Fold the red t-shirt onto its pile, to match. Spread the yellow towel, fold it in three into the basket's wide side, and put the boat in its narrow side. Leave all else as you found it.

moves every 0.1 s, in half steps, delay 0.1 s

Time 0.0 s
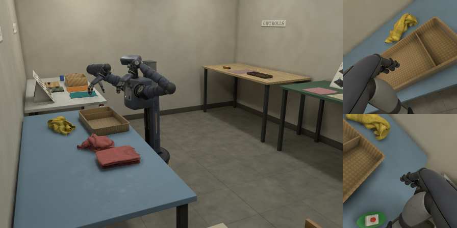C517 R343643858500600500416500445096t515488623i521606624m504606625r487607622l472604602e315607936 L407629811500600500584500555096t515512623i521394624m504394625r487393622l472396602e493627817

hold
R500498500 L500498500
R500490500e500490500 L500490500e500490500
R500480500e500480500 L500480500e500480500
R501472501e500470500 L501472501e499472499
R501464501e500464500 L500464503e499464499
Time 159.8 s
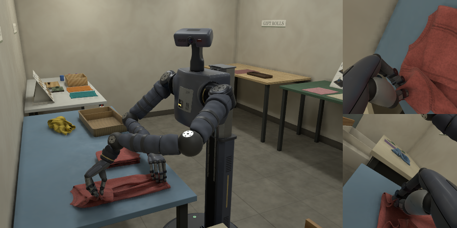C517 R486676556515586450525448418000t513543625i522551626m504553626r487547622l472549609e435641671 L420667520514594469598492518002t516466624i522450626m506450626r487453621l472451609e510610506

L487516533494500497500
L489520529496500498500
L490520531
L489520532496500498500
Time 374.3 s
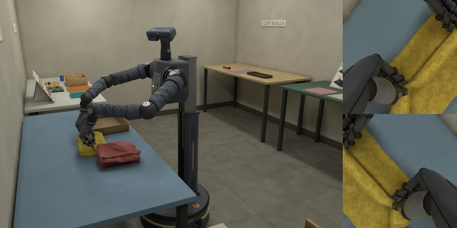C517 R363672693535593513429535439000t515537624i522553626m502550626r487547621l472549609e381606780 L379673654534593515594465504000t515462625i522447626m503449627r487453621l473451609e463615628

R490514498 L493512495
hold
L501498499
hold
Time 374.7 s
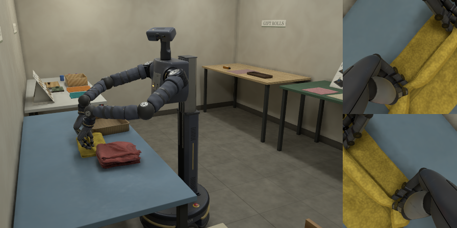C517 R362674692535593513429536439000t515537624i522553626m502550626r487547621l472549609e382607779 L378674654534593514593465504000t515462625i522447626m503449627r487453621l473451609e462616629

hold
Rt505538480i496475488m503489494r500501501l500501500 Lt505460478i497523489m502514492r500499501l499500500
Rt503523489i498488494m502499497r499509502l499507501 Lt503475489i498511495m501503496r499491502l498493501
Rt501495499i499510500m501516501r498523502l498521502 Lt500503498i499485501m500488500r499480502l497478502
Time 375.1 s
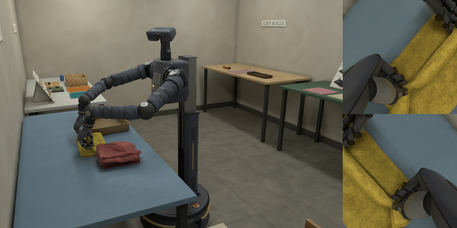C517 R362674692535593513429536439000t514538624i522553626m501550626r487549622l472550610e382607779 L378674654534593514593465504000t515462625i521447626m504448627r487451622l472450610e462616629

Rt501478500i499523500m502526500r500528500l500528500 Lt500522500i500476500m499472501r499472500l499473500
Rt500474501i499527499m502526500r500525500 Lt500527500i500479499m500475499r500479499l501477499
Ri499520499r502512498l501511499 Li500483498m501484498r502490499
Rt500492500i499508499r501506499l501507499 Lt500509500i500493499m501494498r501493499l502493499
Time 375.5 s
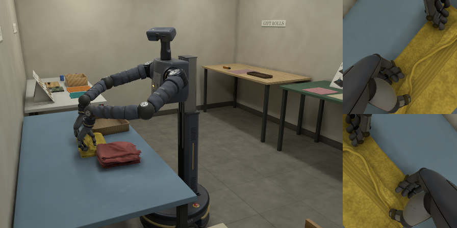C517 R361674693535593513429536439048t515516625i521578626m504578625r487578623l472577610e382607779 L378674653534593514593465505047t515485625i521423626m504422626r487425622l471422610e462616629

Rm500502500 Lt500501500i500497500
Ri500499500 Lm500499500
hold
hold
R494496497 L494496497
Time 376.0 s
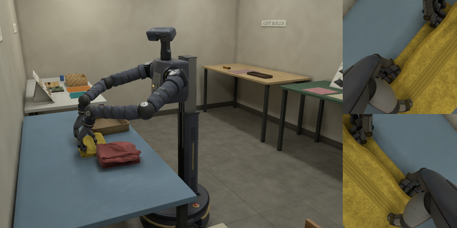C517 R362674693535593513429536439051t515514624i521579625m504580625r487580622l472582609e382607779 L378674653534593514593465505051t515486625i521420626m504420625r487420622l473418609e462616629

R490492495 L490492495
R487490495 L487490495
R487490495 L487490495
Re499490496
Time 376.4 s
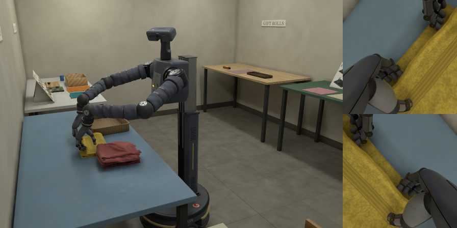C517 R359672691535593513429536439051t515514624i521579625m504580625r487580622l472582609e382606777 L376672652534593514593465504051t515486625i521420626m504420625r487420622l473418609e460615630

hold
hold
hold
R488498489495498510500t500499500i500501500r500501500l500501500 L488498489498498510500t500501500m500499500r500499500l500499500e503492494
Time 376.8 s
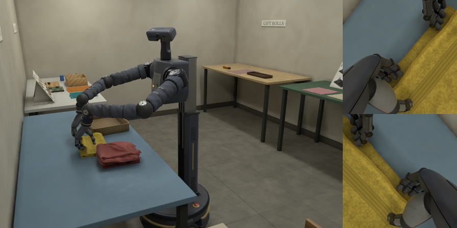C517 R359672691535593513429536439051t515514624i521579625m504580625r487580622l472582609e382605777 L376672652534593514593465504051t515486625i521420626m504420625r487420622l473418609e460615630

R477498480491496517500 L474496480496496517500
R478502482491496517500 L477500480496498517500
R484508488494498514500 L484510488495500515500
R486510491495500513500 L485512489494502514500
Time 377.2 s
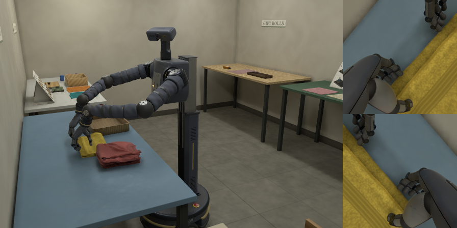C517 R354673688524597508427524436052t515513624i521580625m504580625r487581622l472583609e382606776 L370673648523597512597476507052t515487625i521420626m504419625r487419622l473417609e462615629

R488512492494500511500 L488512489495502513500
R493516495494498508500 L495516494497500508500
R500518500497500506500 L500520500
R504520502 L503520503500500503500
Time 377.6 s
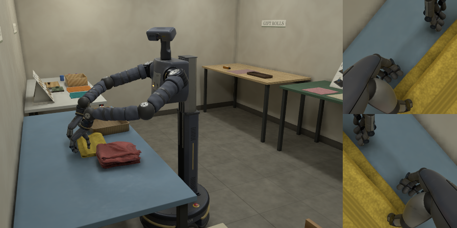C517 R352676686518598505426517435052t515513624i521580625m504580625r487581622l472583609e382608777 L368676647517598509598483507052t515487625i521420626m504419625r487419622l473417609e463617629

R504520502500500503500 L504518502
R503512500 L503512500499500501500
hold
hold
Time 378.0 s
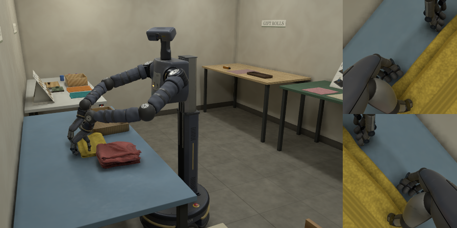C517 R353679686517598505426516435052t515513624i521580625m504580625r487581622l472583609e383609777 L369679647516598508598484507052t515487625i521420626m504419625r487419622l473417609e464618629

Rt500505500i500496500m500496500r500496500l500496500 Lt500495500i500504500m500504500r500504500l500503500
Ri500495500m500495500r500495500 Li500505500m500505500r500505500l500504500
Rt500505500i500495500m500495500r500495500l500495500 Lt500495500i500505500m500505500r500505500
Rt500505500i500495500m500495500r500495500l500495500 Lt500495500i500506500m500505500r500505500l500504500
Ri500495500m500495500r500495500 Lt500495500i500506500m500505500r500505500l500504500
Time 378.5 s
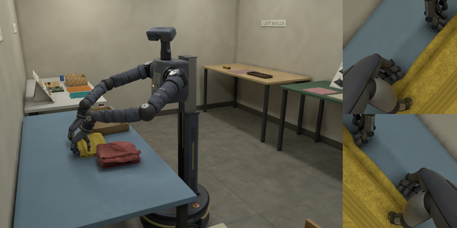C517 R353679686517598505426516435043t515517625i521575625m504575625r487576622l472578609e383609776 L369679647516598508598484507043t515483625i521425626m504424625r487424622l473421609e464618629

Rt500504500i500495500m500495500r500495500l500495500 Lt500495500i500506500m500505500r500505500l500504500
Rt500505500i500495500m500495500r500495500l500495500 Lt500495500i500506500m500505500r500505500l500504500
Rt500505500i500495500m500495500r500495500l500495500 Lt499494500i500506500m500505500r500505500l500504500
Rt500505500i500494500m500495500r500495500l500495500 Lt499494500i500506500m500505500r500505500l500504500
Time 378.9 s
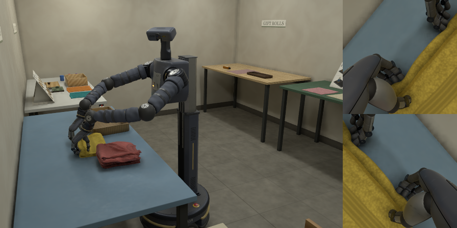C517 R353679686517598505426516435032t515522625i521569626m504569625r487570622l472572609e383609776 L369679647516598508598484507032t516478625i521432626m504431625r487430622l472426609e464618629

Rt500506500i500494500m500495500r500495500l500495500 Lt500493500i500506500m500505500r500505500l500505500
Rt500506500i500494500m500495500r500495500l501495500 Lt500493499i500507499m500505500r500505500l500505500
Rt500506500i500494500m500494500r500495500l501494500 Lt500493499i500507499m500505500r500505500l500505500
Rt500507500i500494500m500494500r500495500l500494500 Lt500493499i500506500m500505500r500505500l500505500
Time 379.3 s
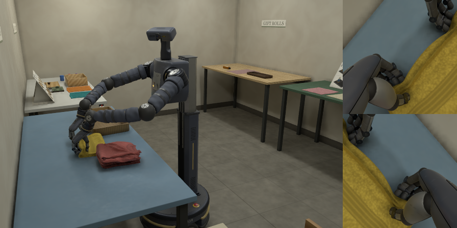C517 R353679686517598505426516435021t515527625i521563626m504563626r488564622l472566609e383609776 L369679647516598508598484507019t515472625i521439626m504437625r487436622l472432609e464618629

Rt500507499i500493499m500494499r500494500l500495500 Li500505500m500505500r500505500l500506500
Rt500508499i500493499m500494499r500494500l500495500 Lt500494500i500506500m500505500r500505500l500506500
Rt499508499i500493499m500494499r500494500l500494500 Lt500494500i500507500m500505500r500505500l500506500
Ri500495500m500495500r500494500l500494500 Lt500493499i500507499m500506499r500505500l500506500
